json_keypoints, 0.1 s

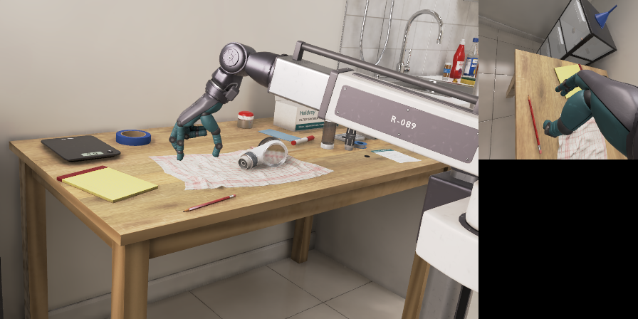R 304 -590 134, -18 5 -98, 74 -65 -17, 66, tips 15 7 122, 24 88 123, 6 88 123, -8 31 78, -19 32 70. Camera 960 325 465, -62 -73 -29, -77 63 9
{"arm": {"points": [325.8, -596.0, 251.7, 272.6, -562.1, 141.0, 336.4, -617.6, 126.6], "thumb": [15.1, 7.3, 122.2], "index": [23.8, 88.2, 123.0], "middle": [6.0, 88.0, 123.0], "ring": [-8.4, 31.1, 78.3], "little": [-18.5, 32.1, 70.3]}}

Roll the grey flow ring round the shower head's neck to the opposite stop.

{"arm": {"points": [283.9, -627.2, 249.6, 230.4, -587.8, 140.8, 287.9, -649.6, 124.2], "thumb": [15.2, 7.2, 122.2], "index": [23.8, 88.2, 123.3], "middle": [6.0, 88.2, 123.0], "ring": [-8.5, 30.7, 78.0], "little": [-18.2, 32.1, 70.4]}}
